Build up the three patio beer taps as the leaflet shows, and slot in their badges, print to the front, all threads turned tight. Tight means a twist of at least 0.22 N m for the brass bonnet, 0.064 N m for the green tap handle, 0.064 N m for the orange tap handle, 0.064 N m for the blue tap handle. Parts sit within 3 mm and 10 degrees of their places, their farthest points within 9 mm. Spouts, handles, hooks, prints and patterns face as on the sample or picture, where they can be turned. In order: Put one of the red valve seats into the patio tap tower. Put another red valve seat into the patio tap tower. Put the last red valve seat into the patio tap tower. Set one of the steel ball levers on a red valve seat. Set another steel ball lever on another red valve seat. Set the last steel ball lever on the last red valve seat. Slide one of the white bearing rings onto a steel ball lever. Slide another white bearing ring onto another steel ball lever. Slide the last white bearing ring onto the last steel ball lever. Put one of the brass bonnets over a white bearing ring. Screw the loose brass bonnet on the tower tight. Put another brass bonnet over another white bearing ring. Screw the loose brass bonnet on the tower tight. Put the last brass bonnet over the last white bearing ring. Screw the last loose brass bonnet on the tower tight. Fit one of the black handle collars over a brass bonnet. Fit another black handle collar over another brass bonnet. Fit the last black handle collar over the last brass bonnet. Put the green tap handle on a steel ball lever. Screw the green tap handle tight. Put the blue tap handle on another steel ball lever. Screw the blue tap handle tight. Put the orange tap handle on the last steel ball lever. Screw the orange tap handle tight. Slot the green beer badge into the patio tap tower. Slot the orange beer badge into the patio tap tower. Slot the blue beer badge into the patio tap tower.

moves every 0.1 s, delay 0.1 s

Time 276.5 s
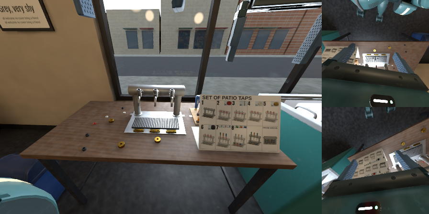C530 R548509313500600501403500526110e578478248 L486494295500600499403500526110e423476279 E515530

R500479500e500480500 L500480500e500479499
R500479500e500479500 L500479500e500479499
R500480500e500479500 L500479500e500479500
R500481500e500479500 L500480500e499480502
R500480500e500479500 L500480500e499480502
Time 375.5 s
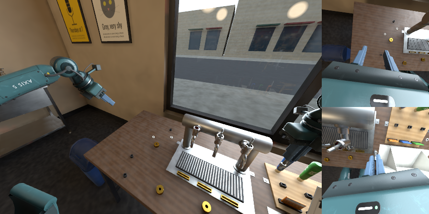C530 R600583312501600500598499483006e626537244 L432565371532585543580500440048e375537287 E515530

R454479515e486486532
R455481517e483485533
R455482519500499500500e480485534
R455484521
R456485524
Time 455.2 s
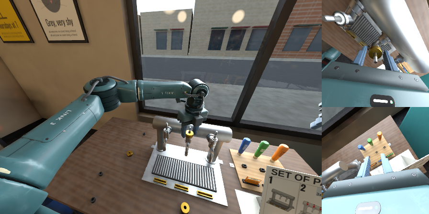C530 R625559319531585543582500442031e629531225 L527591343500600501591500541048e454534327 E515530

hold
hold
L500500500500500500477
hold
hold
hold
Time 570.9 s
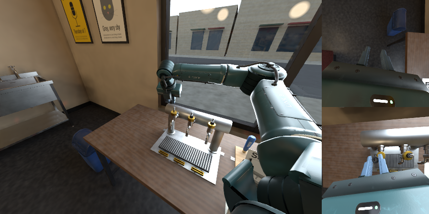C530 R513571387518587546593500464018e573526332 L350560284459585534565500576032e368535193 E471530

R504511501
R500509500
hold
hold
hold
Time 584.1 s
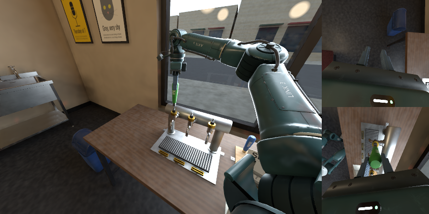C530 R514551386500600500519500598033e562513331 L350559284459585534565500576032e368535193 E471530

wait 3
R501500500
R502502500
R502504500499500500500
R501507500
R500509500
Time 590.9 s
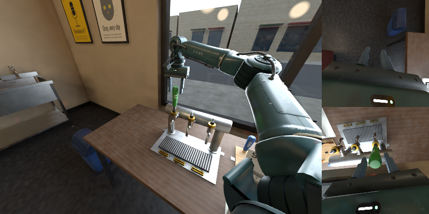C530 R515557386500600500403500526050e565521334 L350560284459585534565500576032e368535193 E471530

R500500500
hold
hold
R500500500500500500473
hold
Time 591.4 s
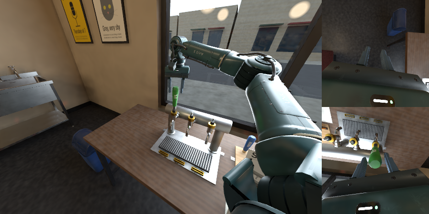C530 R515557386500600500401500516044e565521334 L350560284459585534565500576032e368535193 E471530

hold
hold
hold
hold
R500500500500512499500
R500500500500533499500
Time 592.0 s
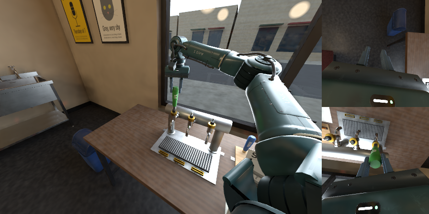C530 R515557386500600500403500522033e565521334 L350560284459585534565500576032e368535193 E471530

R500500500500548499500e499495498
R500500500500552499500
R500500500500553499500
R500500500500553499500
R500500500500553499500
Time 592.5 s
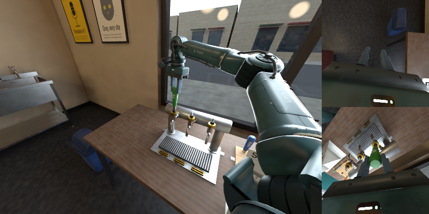C530 R515557386499600500461500592033e565519333 L350559284459585534565500576032e368535193 E471530

R500500500500553499500e499494498
R500500500500553499500
R500500500500553499500
R500500500500553499500
R500500500500553499500
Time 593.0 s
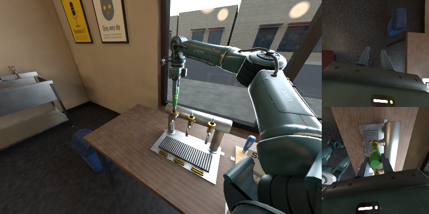C530 R515557386500600500555500583033e565518332 L350560284459584534565500576032e368535193 E471530

R500500500500553499500
R500500500500554499500e498494498
R500500500500554499500
R500500500501553499500
R500500500501553499500
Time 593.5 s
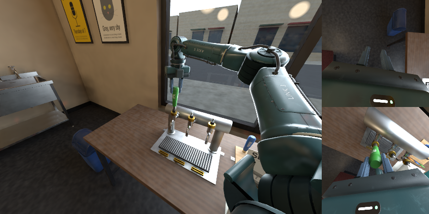C530 R515557386499600500600501499033e565516332 L350560284459585534565500576032e368535193 E471530

R500500501500553499500
R500500501500553499500e497493498
R500500500500553498500
R500500500500553498500
R500500500500553499500
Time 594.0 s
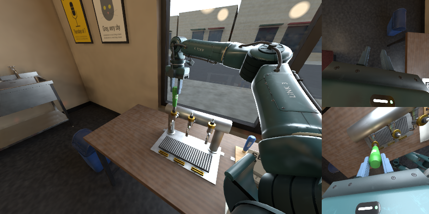C530 R515557386500600500555500416033e564513331 L350560284459584534565500576032e368535193 E471530

R500500500500553499500
R500500500500553499500
R500500500500553499500e497493497
R500500500500553499500
R500500500500542500500
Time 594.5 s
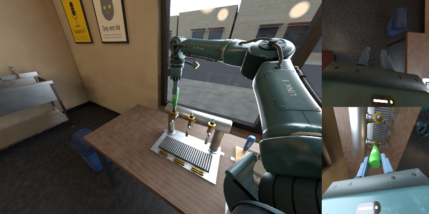C530 R515557386500600500460500408033e564510329 L350560284459584534565500576032e368535193 E471530

R500500500500521500500
hold
hold
R500500500500499500517
hold
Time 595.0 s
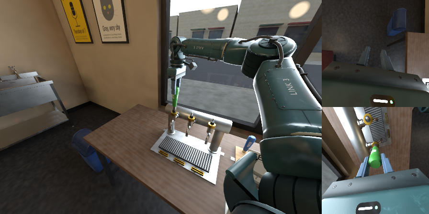C530 R515557386500600500444500417039e563510329 L350560284459585534565500576032e368535193 E471530

hold
hold
R500500500500497500500
R500500500500478500500
R500500500499458500500
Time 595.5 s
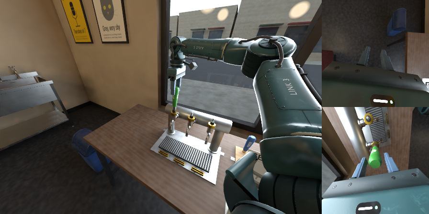C530 R515557386500600500456500410050e564511330 L350560284459585534565500576032e368535193 E471530

R501501500499448500500
R501500500500446500500e501503501
R500500500500446501500
R499500500499446501500
R500500500499447500500
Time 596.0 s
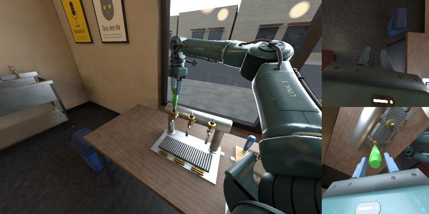C530 R515557386500600500551500414050e564513331 L350559284459585534565500576032e368535193 E471530

R500500500500447500500
R500500500500446501500
R500500500500446501500e501502501
R500500500500446500500
R500500500500446500500
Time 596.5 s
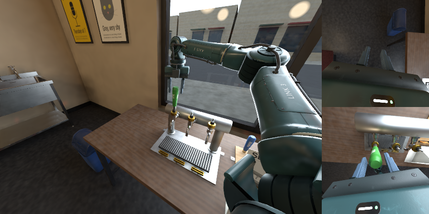C530 R515557386500600500600500496050e565515331 L350559284459585534565500576032e368535193 E471530

R500500500499446500500
R500500500499446501500
R500500500500446501500
R500501500500446500500e501501500
R500500500500447500500
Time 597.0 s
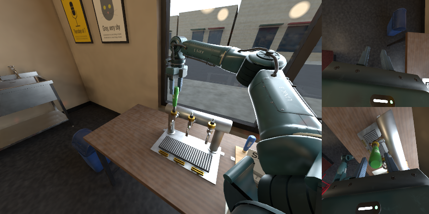C530 R515557386500600500557500582050e565518332 L350559284459585534565500576032e368535193 E471530

R500499500499447500500
R500500500499446500500
R500500500499446501500
R500501500500446501500
R500500500500446501500e501500500
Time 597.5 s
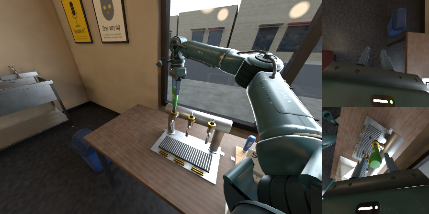C530 R515557386500600500462500592050e565520333 L350560284459585534565500576032e368535193 E471530

R500500500499446500500
R500499500499446500500
R499500500500446500500
R500501500500450501500
R500500500500469500500
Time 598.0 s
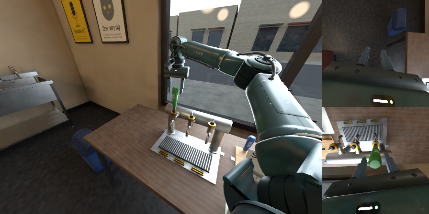C530 R515557386500600500402500519050e565521334 L350560284459585534565500576032e368535193 E471530

R500500500500489500500
R500500500
hold
R500500500500500500473
R500500500
hold
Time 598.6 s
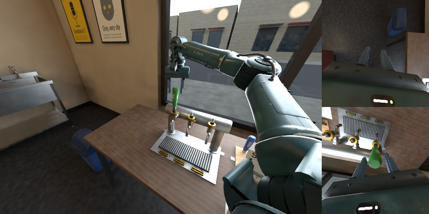C530 R515557386500600500400500509042e565521334 L350560284459585534565500576032e368535193 E471530

hold
hold
hold
R500500500500504500500
R500500500500522500500
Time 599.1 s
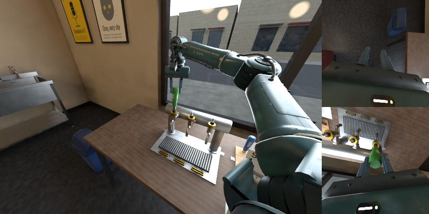C530 R515557386500600500401500511033e565521334 L350560284459585534565500576032e368535193 E471530

R500500500500542500500e499495499
R500500500500552499500
R500500500500554499500
R500500500500554499500
R500500500500554499500
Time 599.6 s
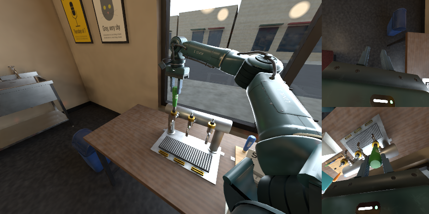C530 R515557386500600500447500585033e565520333 L350560284459585534565500576032e368535193 E471530

R500500500500553499500e499494498
R500500500500553499500
R500500500500554499500
R500500500500554499500
R500500500501554499500
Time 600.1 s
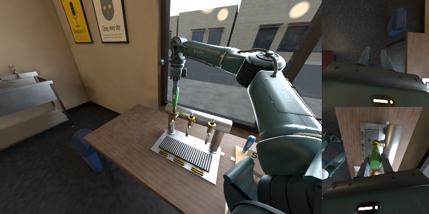C530 R515557386500600500543500590033e565518333 L350560284459584534565500576032e368535193 E471530

R500500500501554499500
R500500500500554499500e498494498
R500500500500554499500
R500500500501554499500
R500500500501554499500
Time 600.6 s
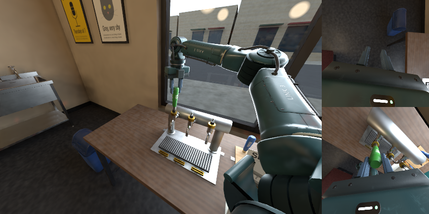C530 R515557386500600500599501513033e565516332 L350560284459585534565500576032e368535193 E471530

R500500500500554499500
R500500500500553499500e497493498
R500500500500553498500
R500500500500554498500
R500500500500554499500
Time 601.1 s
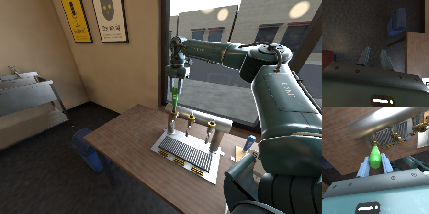C530 R515557386500600500564500423033e565514331 L350559284459585534565500576032e368535193 E471530

R500500500500554499500
R500500500500554499500
R500500500500554499500e497493497
R500500500500554499500
R500500500500550499500
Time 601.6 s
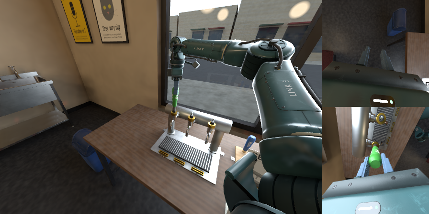C530 R515557386500600500470500405033e564511330 L350559284459584534565500576032e368535193 E471530

R500500500500531500500
R500500500500511500500
R500500500500502500500
hold
R500500500500500500517
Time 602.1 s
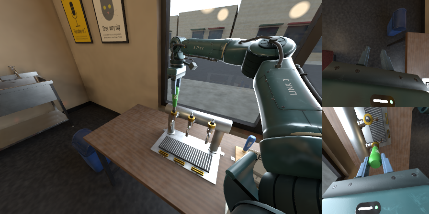C530 R515557386500600500444500417033e564510329 L350559284459585534565500576032e368535193 E471530

hold
hold
hold
R500500500500496500500
R500500500500477500500
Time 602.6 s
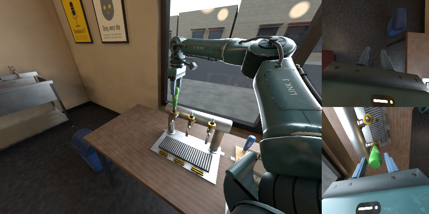C530 R515557386500600500446500416050e563510329 L350559284459585534565500576032e368535193 E471530

R500500500500456500500
R500501500499446500500
R500500500499444500500e501503501
R500500500500444501500
R500500500500444501500
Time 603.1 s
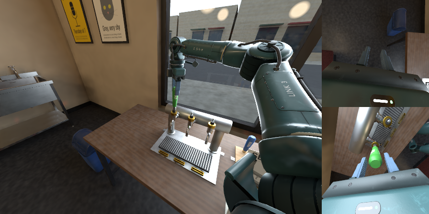C530 R515557386500600500536500407050e564513330 L350560284459585534565500576032e368535193 E471530

R501500500499444500500
R500500500499444500500
R500500500500444501500
R500500500500444501500e501502500
R500500500500444500500
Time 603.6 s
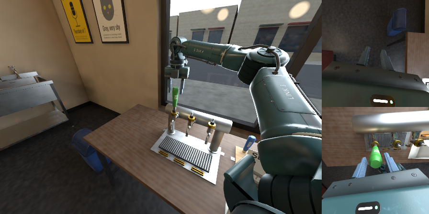C530 R515557386500600500599500484050e565516332 L350560284459585534565500576032e368535193 E471530

R500500500500444500500
R500500500499444500500
R500500500499444501500
R500500500500444501500e501501501
R500501500500444500500
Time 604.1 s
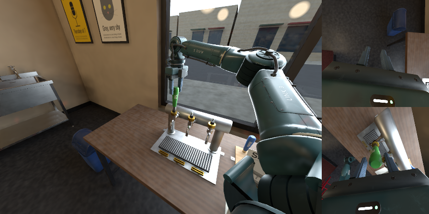C530 R515557386500600500563500577050e565517332 L350559284459585534565500576032e368535193 E471530

R500500500500444500500
R500500500499444500500
R500500500499444501500
R500500500499444501500
R500500500500444500500e501501500
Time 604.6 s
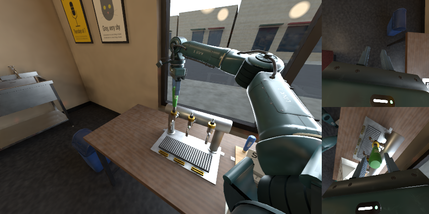C530 R515557386500600500465500594050e565520333 L350560284459585534565500576032e368535193 E471530

R500500500500444500500
R500500500499443500500
R500500500499444500500
R500500501499444501500
R500500500499448501500e500501500
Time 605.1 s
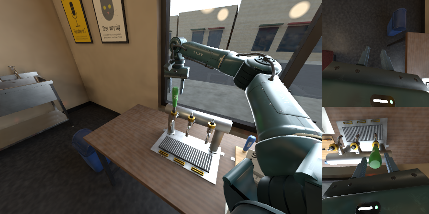C530 R515557386500600500401500516050e565522334 L350560284459585534565500576032e368535193 E471530

R500500500500467500500
hold
R500500500500498500500
R500500500
hold
R500500500500500500479
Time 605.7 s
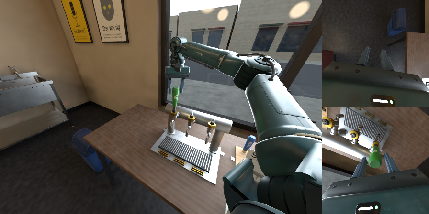C530 R515557386500600500401500487050e565521334 L350560284459585534565500576032e368535193 E471530

hold
hold
hold
hold
hold
R500500500500504500494
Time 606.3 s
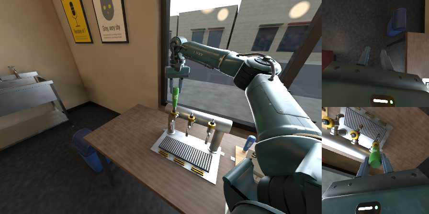C530 R515557386500600500401500487033e565521334 L350560284459585534565500576032e368535193 E471530

R500500500500523500500
R500500500500543500500
R500500500500552499500
R500500500501553499500
R500500500501553499500e500495498
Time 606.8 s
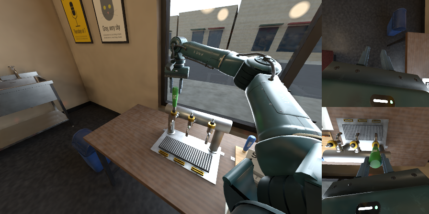C530 R515557386500600500412500547033e565521334 L350560284459585534565500576032e368535193 E471530

R500500500500554499500
R499500500500554499500
R499500500500554499500
R500500500501554499500e500495498
R500500500501554499500
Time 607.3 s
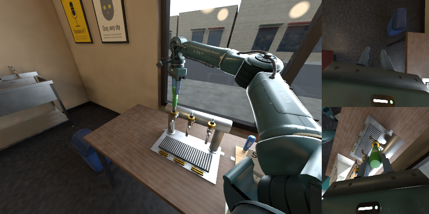C530 R515557386500600500493500600033e565519333 L350559284459584534565500576032e368535193 E471530

R499500500501554500500
R499500500501554500500
R499500501501554500500e500495498
R500500501501554499500
R500500500501554499500
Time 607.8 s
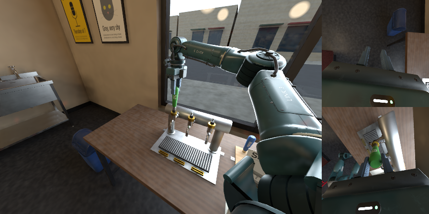C530 R515557386500600500580500560033e565517332 L350560284459584534565500576032e368535193 E471530

R500500501500554499500
R500500501500554499500
R500500500501554499500e499493497
R500500501501554499500
R500500501500554499500
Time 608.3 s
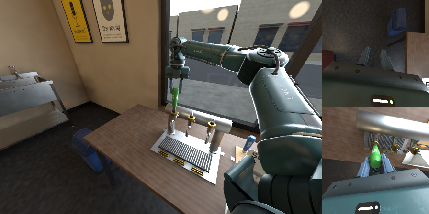C530 R515557386500600500593500464033e565515331 L350560284459585534565500576032e368535193 E471530

R500500500500554499500
R500500500500553499500
R500500500500554499500
R501500500500554499500e497492497
R501500500500554499500
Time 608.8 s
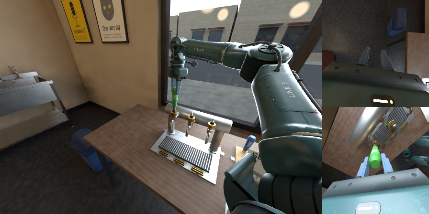C530 R515557386500600500520500402033e564512330 L350559284459585534565500576032e368535193 E471530

R500500500500550499500
R500500500500532499500
R500500500500513500505
R500500500500503500504
hold
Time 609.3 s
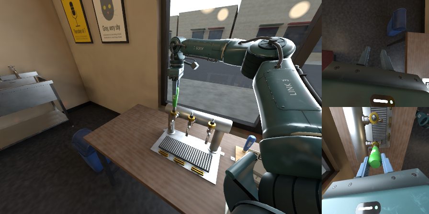C530 R515557386500600500463500407033e564511330 L350559284459585534565500576032e368535193 E471530

hold
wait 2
R500500500500512500500
R500500500500521500500
R500500500500517500500
hold
